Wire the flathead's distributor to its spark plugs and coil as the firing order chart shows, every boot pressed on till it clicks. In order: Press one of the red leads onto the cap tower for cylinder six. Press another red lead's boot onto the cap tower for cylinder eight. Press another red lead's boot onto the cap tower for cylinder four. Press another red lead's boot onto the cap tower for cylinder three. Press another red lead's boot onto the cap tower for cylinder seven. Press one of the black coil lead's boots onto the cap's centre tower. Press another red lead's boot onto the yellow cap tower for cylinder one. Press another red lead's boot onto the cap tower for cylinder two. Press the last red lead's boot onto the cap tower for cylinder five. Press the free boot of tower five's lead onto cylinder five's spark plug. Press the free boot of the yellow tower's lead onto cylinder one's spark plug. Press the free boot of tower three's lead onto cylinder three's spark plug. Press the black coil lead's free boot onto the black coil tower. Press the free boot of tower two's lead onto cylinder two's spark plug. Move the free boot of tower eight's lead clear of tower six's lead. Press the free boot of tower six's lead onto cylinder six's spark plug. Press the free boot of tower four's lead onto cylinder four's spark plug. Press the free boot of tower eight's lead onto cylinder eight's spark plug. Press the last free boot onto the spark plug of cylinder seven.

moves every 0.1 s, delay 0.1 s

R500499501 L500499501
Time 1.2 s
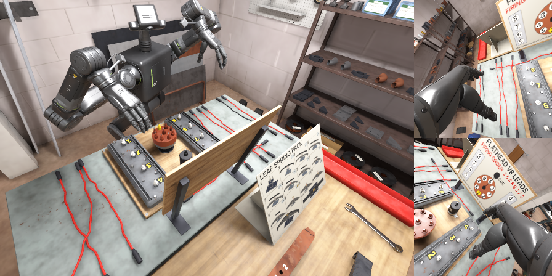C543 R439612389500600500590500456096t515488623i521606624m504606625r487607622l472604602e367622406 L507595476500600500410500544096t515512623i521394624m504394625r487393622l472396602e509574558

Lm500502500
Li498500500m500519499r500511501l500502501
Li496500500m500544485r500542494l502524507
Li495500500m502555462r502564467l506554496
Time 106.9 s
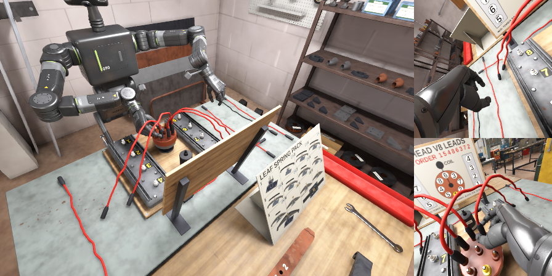C543 R452653419578561491492495400012t515527624i516566625m507543569r490540561l478540555e345621417 L516640466511599514423500563016t516475624i515431625m506456574r490459565l479460559e489590555

R489491501i500501500m499500502r500500502l501498503
R479484501501500501500t500497501i499503501m500500502r500500502l501499503e484489494
R467479494502502505500t500498500i499502500m500500502e475481491
R459479486503503510500m500500502r500500502e470477491
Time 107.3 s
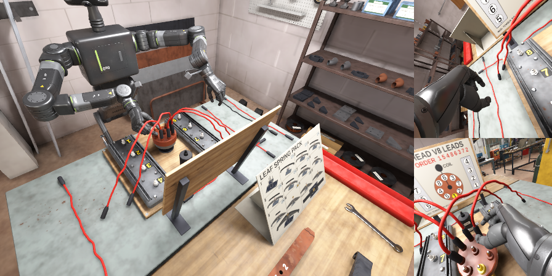C543 R445648418577564491491496400016t515525625i515569626m506543572r490540564l479538558e339616415 L516640466511599513423500563016t516475624i515431625m506456574r490459565l479460559e489589555

R456481477505505514500m500500502r500500502l500501501e468475492
R456484472506506517500m500501502e470475494
R455485470507506519500l500501501e474476497
R456485470507506519500l500500501e475478498
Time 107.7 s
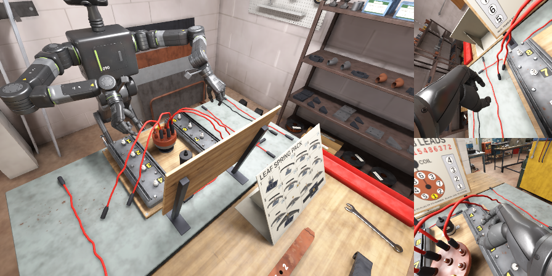C543 R426642408560580491484501401017t515524624i515569625m506543574r490540566l479539559e326607413 L516640466511599514423500563016t516475624i515431625m506456574r490459565l479460559e489590555

R455484469506506519500e478479500
R456486470506506519500e483482501
R456487471506506519500e483484501
R455491471507507519500e486488502 Le499498499
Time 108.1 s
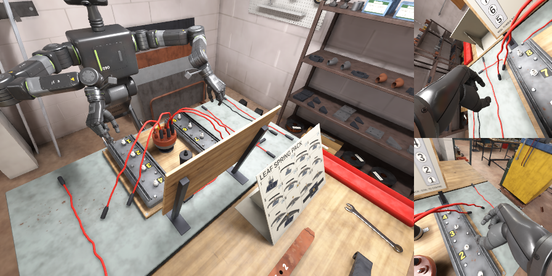C543 R407637395536593495475504403017t515524624i515569625m506543574r490540566l479539560e318599413 L516640466511599514423500563016t516475624i515431625m506456574r490459565l479460559e489590555

R455494471507507519500e487489502
R455495472506506519500
R454501473506506519500
R454503473506507519500
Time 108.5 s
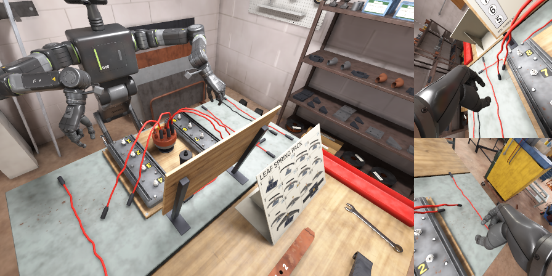C543 R387636383509600502465505407017t515524624i515569625m506543574r490540566l479539560e313595413 L516640466511598514423500563016t516475624i515431625m506456574r490459565l479460559e489588555

R454504473506507518500
R454506474506506518500
R455506475505506518500e497497500
R457506476505505518500e500497500
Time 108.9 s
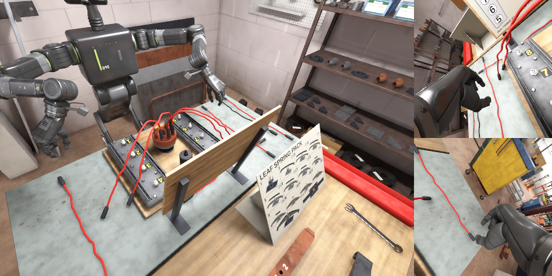C543 R367639372484598512455503411017t515524624i515569625m506543574r490540566l479539560e311595414 L516640466511598514423500563016t516475624i515431625m506456574r490459565l479460559e489588555

R466504482504504514500e501500500
R477502489503503509500e502500499
R489501495501502505500
hold
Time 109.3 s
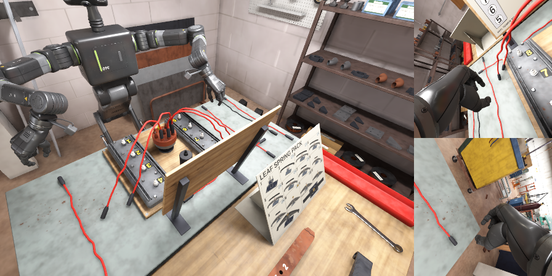C543 R356640366470594518451501413017t515524624i515569625m506543574r490540566l479539560e311594414 L516640466511598514423500563016t516475624i515431625m506456574r490459565l479460559e489589555

hold
hold
hold
hold
R501499501
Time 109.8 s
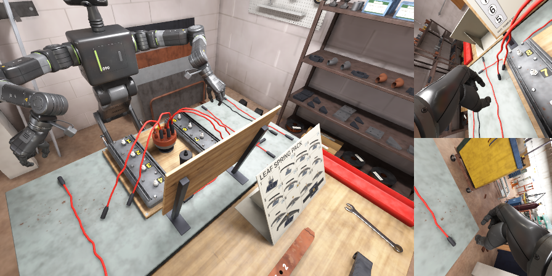C543 R356640366470594517451500413017t515524624i515569625m506543574r490540566l479539560e311594414 L516640466511598514423500563016t516475624i515431625m506456574r490459565l479460559e489589555

hold
hold
hold
B502502500
B509509500
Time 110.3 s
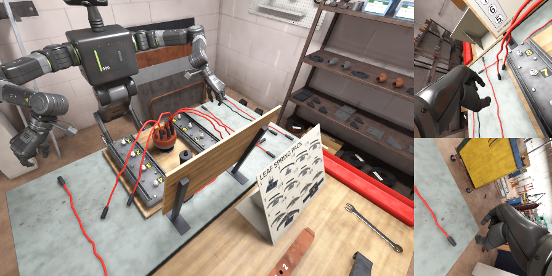C543 R356640366470594517451500413017t515524624i515569625m506543574r490540566l479539560e312594414 L516640466511598514423500563016t516475624i515431625m506456574r490459565l479460559e490589555

B519519500
B529529500
B537537500
B542542500
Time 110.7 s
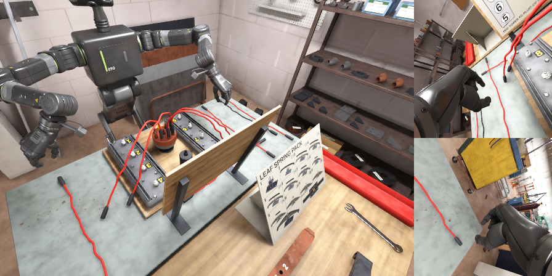C543 R371640365470594517451500413017t515524624i515569625m506543574r490540566l479539560e327594412 L531640465511598514423500563016t516475624i515431625m506456574r490459565l479460559e504589554

R500499500500500500500 B545546500
B545546500
B542542500
B538538500
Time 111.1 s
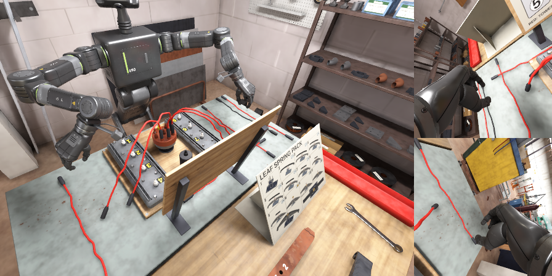C543 R398640363470594517451500413017t515524624i515569625m506543574r490540566l479539560e353594410 L558641462511599514423500564016t516475624i515431625m506456574r490459565l479460559e531589551

B530530500
R497499501 B521522500
B511512500
hold
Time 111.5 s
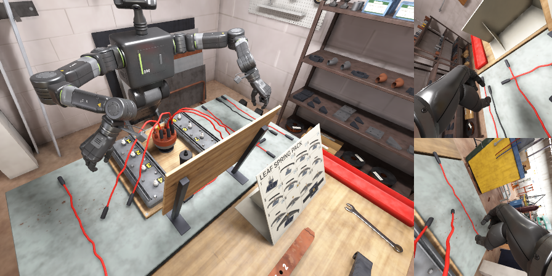C543 R413640362470594517451500413017t515524624i515569625m506543574r490540566l479539560e366594410 L573641462510599514423499564016t516475624i515431625m506456574r490459565l479460559e544588551

hold
hold
hold
hold
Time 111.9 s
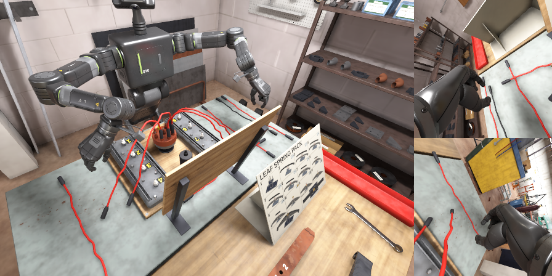C543 R410640362471594517451500413017t515524624i515569625m506543574r490540566l479539560e366594410 L570640462511598514423500563016t516475624i515431625m506456574r490459565l479460559e544589551

hold
hold
hold
hold
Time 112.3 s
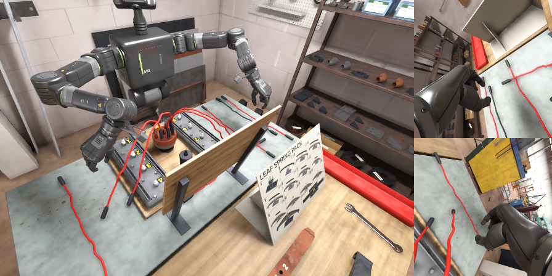C543 R412640362470594517451500413017t515524624i515569625m506543574r490540566l479539560e366594409 L571640462511598514423500563016t516475624i515431625m506456574r490459565l479460559e544589551

hold
L505506494503501498500
L512513486506503495500
L519522476510505492500
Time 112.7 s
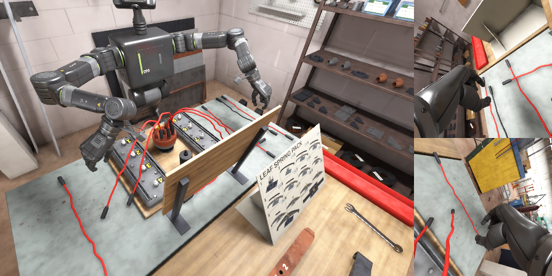C543 R411640362470594517451500413017t515524624i515569625m506543574r490540566l479539560e366594409 L574643459514597518424499565016t516475624i515431625m506456574r490459565l479460559e544590546

L522527470513506491500
L521532470515507489500
L517535475515507488500
L511539483514507488500e480522459
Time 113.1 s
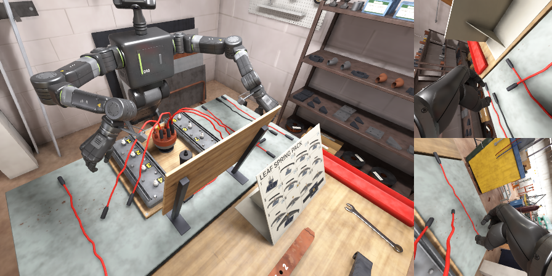C543 R411640361470594517451500413017t515524624i515569625m506543574r490540566l479539560e366594409 L583656448529589535430495571016t516475624i515431625m506456574r490459566l479460559e537597525

L505543491513507489500e481522467
L500544498513507490500e484526475
L497544501512506490500e484527480
L496537503508504493500
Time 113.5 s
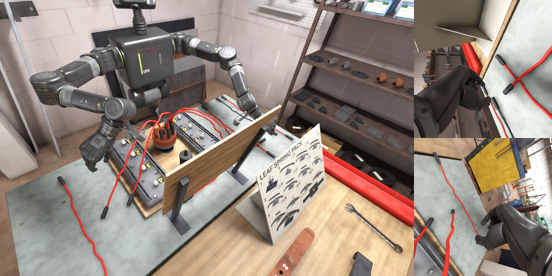C543 R411640362470594517451500413017t515524624i515569625m506543574r490540566l479539560e366595409 L584674446545576548436490576016t516475624i515431625m506456574r490459566l479460559e530607514

L497525502504503496500
L498514503
L499506502
L500501502500500500500
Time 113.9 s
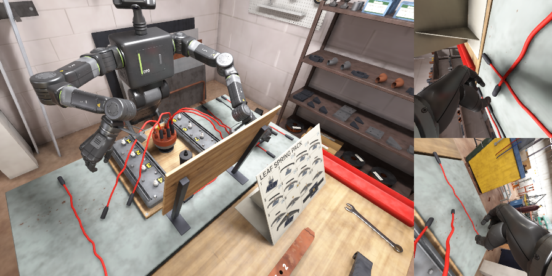C543 R411640362470594517451500413017t515524624i515569625m506543574r490540566l479539560e366594410 L584681446549572549437490577016t516475624i515431625m506456574r490459566l479460559e529611512

hold
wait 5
L501499503
hold
L501498502
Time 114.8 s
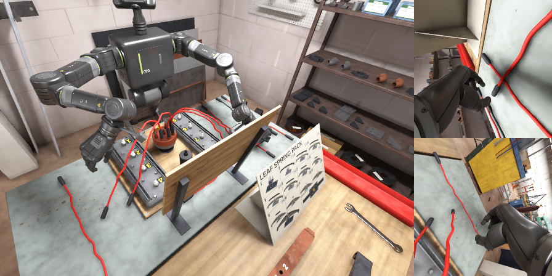C543 R411640362470594517451500413017t515524624i515569625m506543574r490540566l479539560e366594410 L584681446549572549437489577016t516475624i515431625m506456574r490459566l479460559e529611512

hold
hold
L500505502499500501500
L500511503498501502500
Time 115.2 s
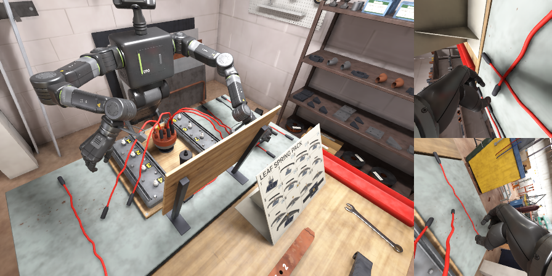C543 R411640362470594517451500413017t515524624i515569625m506543574r490540566l479539560e366594410 L584681446549572549437489577016t516475624i515431625m506456574r490459566l479460559e529612512

L499514503498501502500
L499513503
L499512502
L499510502
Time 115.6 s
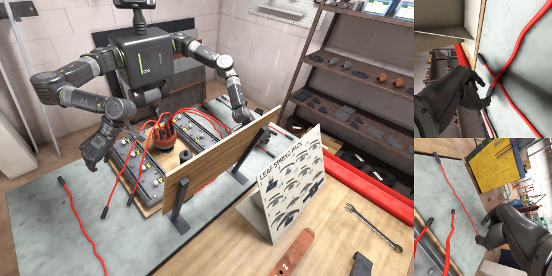C543 R411640362470594517451500413017t515524624i515569625m506543574r490540566l479539560e366594410 L584687447547574548438490578016t516475624i515431625m506456574r490459566l479460559e528615513

hold
L499502502
hold
Lt500496500i500504500
hold
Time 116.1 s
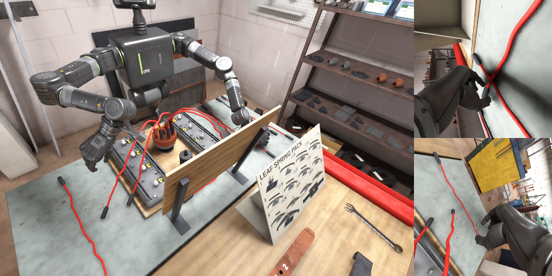C543 R411640362470594517451500413017t515524624i515569625m506543574r490540566l479539560e366594410 L583689447548574547438490578016t516475624i515431625m506456574r490459566l479460559e528616513

L500499501
Lt500498500i500503500
Lt501487496i502514496m500500498r500500498l500500498
Lt502475491i504525490m500500497r500500497
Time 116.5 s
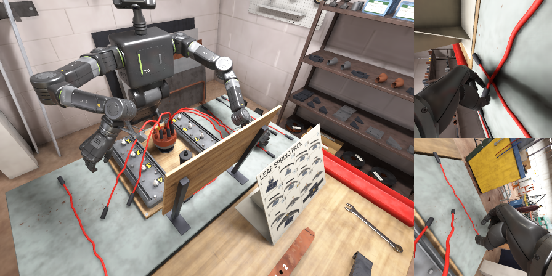C543 R411640362470594517451500413017t515524624i515569625m506543574r490540566l479539560e366594410 L584689447547574548438490578010t516471624i516435625m506456574r490459565l479460559e528616512

Lt502473490i504525489m500500497l500500497
Lt501483495i502516494m500500497r500500497l501499497
Lt503476490i503524489m500500497r500500497
Lt504471486i504529485m500500497l501499498
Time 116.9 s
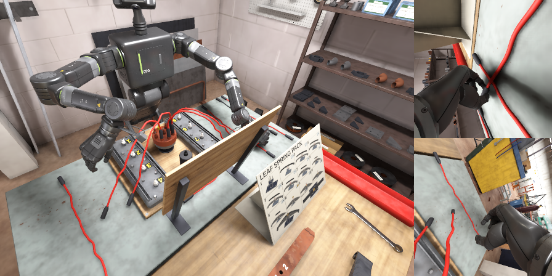C543 R411640362470594517451500413017t515524624i515569625m506543574r490540566l479539560e366594410 L584689447547574548438490578002t515466623i517440624m506456570r490459562l479460556e528616512

Lm500500497r500500497l500500498
Lt505469486i505532484m500500497l500500498
Lm500500497r500499497l500500498
hold
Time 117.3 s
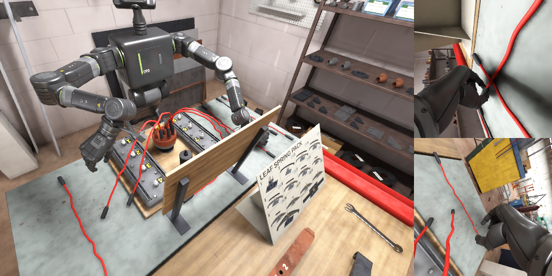C543 R411640362470594517451500413017t515524624i515569625m506543574r490540566l479539560e366594410 L583689447547574548438490578002t515465623i516440624m506456566r490459559l479459553e528616512

L500495502t505469485m500500497l500499498
L501487502
L502482501m500499498r499499499
L501482501
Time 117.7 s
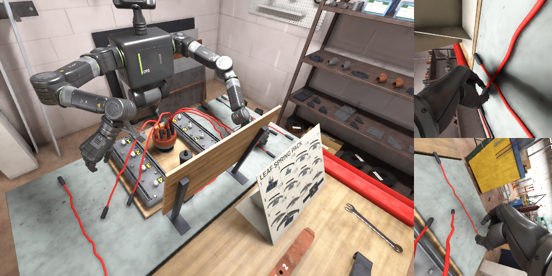C543 R411640362470594517451500413017t515524624i515569625m506543574r490540566l479539560e366594409 L584686447548574547438490578002t515465623i516441624m506456563r490458557l478459551e529614513

L500487501
L500492501
hold
L501498502
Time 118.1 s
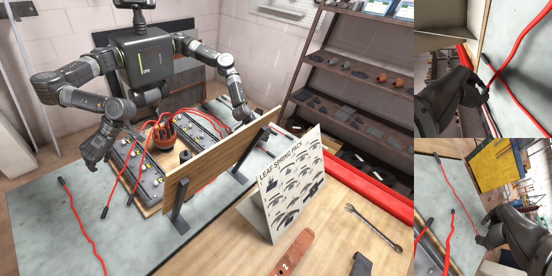C543 R411640362470594517451500413017t515524624i515569625m506543574r490540566l479539560e366594409 L584682447547574547438490578002t515465623i516441624m506455563r490458556l478458551e530612514

L500498502
hold
hold
L496492504500497504500
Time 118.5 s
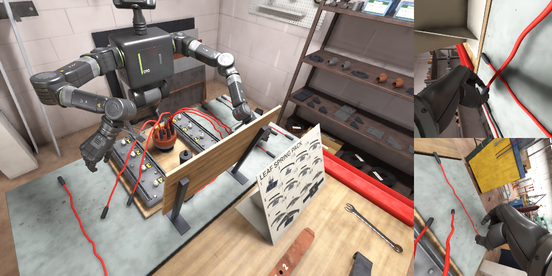C543 R411640362470594517451500413017t515524624i515569625m506543574r490540566l479539560e366594409 L584682447547574548438490578002t515465623i516441624m506455563r490458556l478458551e530612514

L491483507501494509500
L487475510502492513500e503482501
L484471512503490516500
L483468512504489517500t506468484r500499499
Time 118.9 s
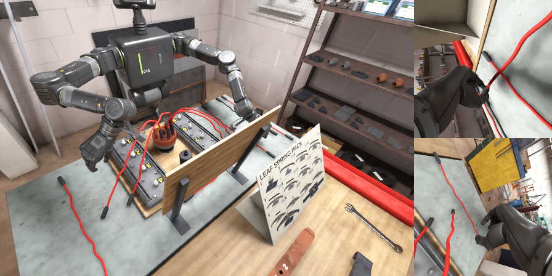C543 R411640362470594517451500413017t515524624i515569625m506543574r490540566l479539560e366594410 L580675450533578553434480572002t515465623i516441624m506455563r490458556l478458551e532605516

L483468513504489517500
L483469513503489517500
L484469514503489517500
L484469514503489518500
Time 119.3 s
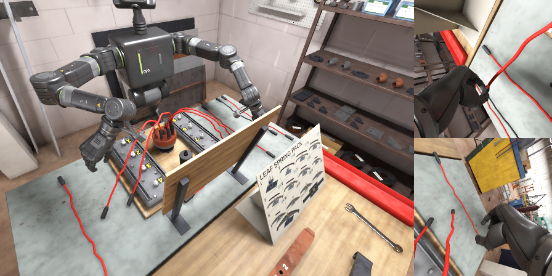C543 R411640362470594517451500413017t515524624i515569625m506543574r490540566l479539560e366594410 L571663454505581559431460560002t516465623i516440625m506455563r490457556l478458551e532600516

L485466515502489518500
L486464516501490518500
L489463518500490518500
L491460519498490518500e503484510
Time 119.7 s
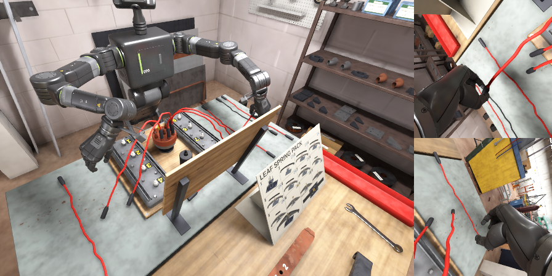C543 R411640362470594517451500413017t515524624i515569625m506543574r490540566l479539560e366594410 L564649460476577559435442549002t516465623i516440625m506455563r490457556l478458551e533595518

L493458520495491518500t505469485i507532483e507483514
L497455522493492517500
L499454523492492517500
L500454523491492517500
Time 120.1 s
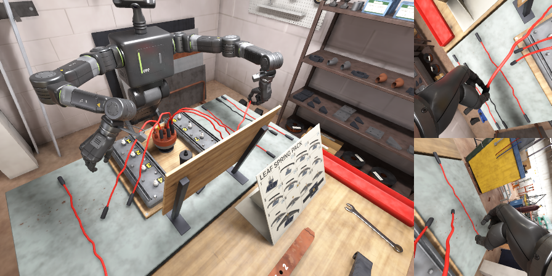C543 R411640362470594517451500413017t515524624i515569625m506543574r490540566l479539560e366594410 L561631467451572549445431547002t518465623i516440625m506455563r490457556l478458551e536588526

L500453523490493516500t502470485
L497453523490492516500
L493454523490492516500e507489524
L485456524491491516500e509490532
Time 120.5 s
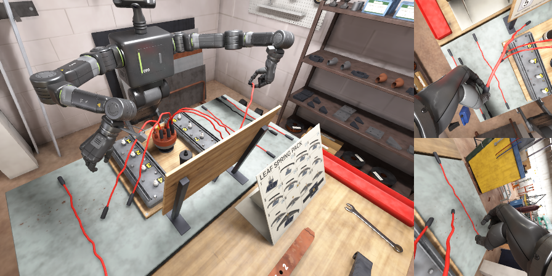C543 R411640362470594517451500413017t515524624i515569625m506543574r490540566l479539560e366594410 L559612476430564532456426551002t519465623i516440625m506455563r490457556l478458551e540583536

L477458525493491516500e509494539
L466461524494491515500e510499545
L459466522495490514500t500470486i507532482
L454471521497490513500
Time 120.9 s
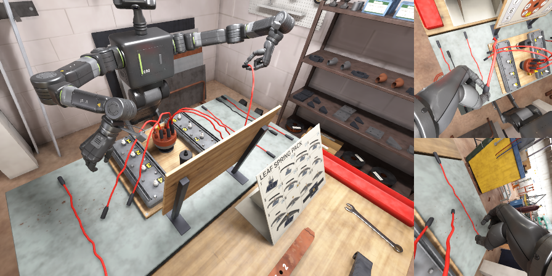C543 R411640362470594517451500413017t515524624i515569625m506543574r490540566l479539560e366594410 L548595484415551516465424554002t519464623i516440625m506455563r490457556l478458551e544583555

L452473520498490512500
L451474519498490512500
L451475517498490511500
L447481512496490509500e497503534
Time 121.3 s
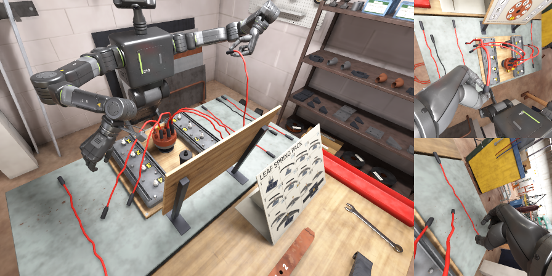C543 R411640362470594517451500413017t515524624i515569625m506543574r490540566l479539560e366594409 L528583492407536502470420552002t519465623i516440625m506455563r490457556l478458551e544586571

L445489504495490505500t499470486i507533482e496503530
L447503492494489499500e497503520
L450515481493489493500e498500509
L456525473493491489500e500498499
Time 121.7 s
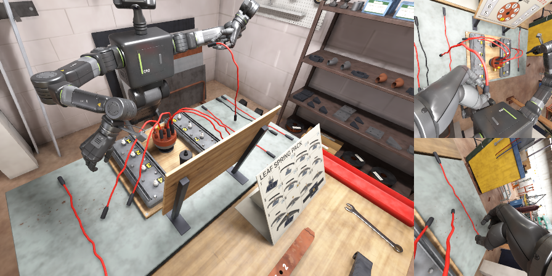C543 R411640362470594517451500413017t515524624i515569625m506543574r490540566l479539560e367594409 L507581491407533486465423553002t518465623i516440625m506455563r490457556l478458551e543586580

L460529470493492487500e501495490
L461532468493491485500
L462532469493491485500t499470486
L461532469493492485500
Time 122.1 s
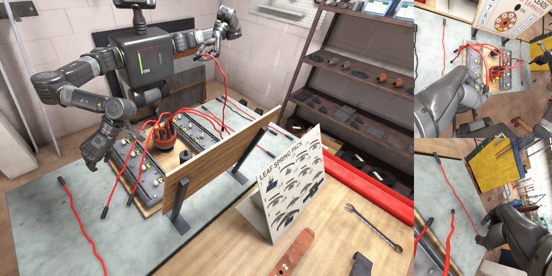C543 R411640362470594517451500413017t515524624i515569625m506543574r490540566l479539560e367594409 L491593478417547471445436554002t517465623i516440625m506455563r490457556l478458551e543583573

L461531469493492485500
L461532469493491485500
L461532470493492485500e488476441
L460532470493492485500e481476432
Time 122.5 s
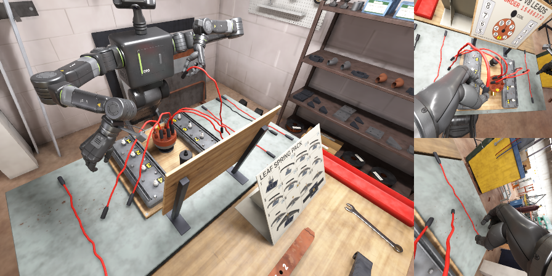C543 R411640362470594517451500413017t515524624i515569625m506543574r490540566l479539560e367594409 L476607464432560458427454551002t514465623i516440625m506455563r490457556l478458551e541575553

L460531470493492485500e472480424
L460532470492492485500e463487419
L460532470492492486500e454495418
L461532470492492486500e449514419
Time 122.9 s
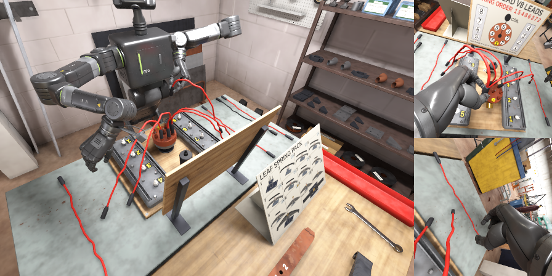C543 R411640362470594517451500413017t515524624i515569625m506543574r490540566l479539560e367594409 L461621451451568445415475546002t513465623i516440625m506455563r490457556l478458551e528570521

L462532470493492485500e448535423
L468531471494493486500e453545438
L476528473494493488500t506470486e460548454
L485524479495495491500
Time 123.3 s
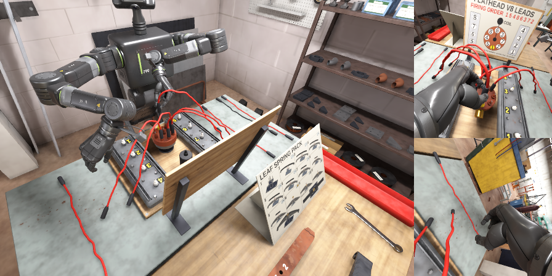C543 R411640361470594517451500413017t515524624i515569625m506543574r490540566l479539560e367594409 L448634437471571435407496537002t512465623i516440625m506455563r490457556l478458551e509586495

L491519486497497495500e482536483
L495511492498499497500e491530491
L498506497e496520496
Le499507499
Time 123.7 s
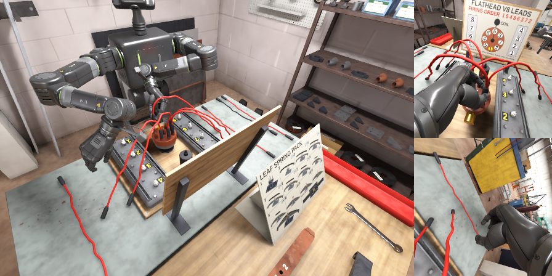C543 R411640362470594517451500413017t515524624i515569625m506543574r490540566l479539560e367595409 L445641431479570431406504533002t513465623i516441625m506455563r490457556l478458551e505597491

hold
hold
hold
hold
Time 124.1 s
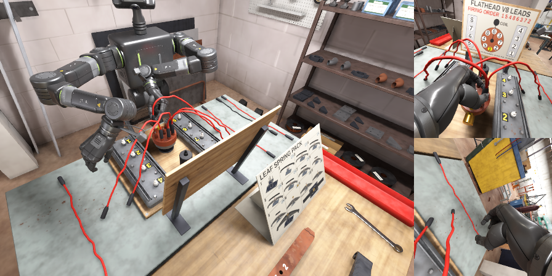C543 R411640362470594517451500413017t515524624i515569625m506543574r490540566l479539560e367594409 L445641431479570431406504533002t513465623i516441625m506455563r490457556l478458551e505598491

Lt507470486i507532482
hold
hold
hold
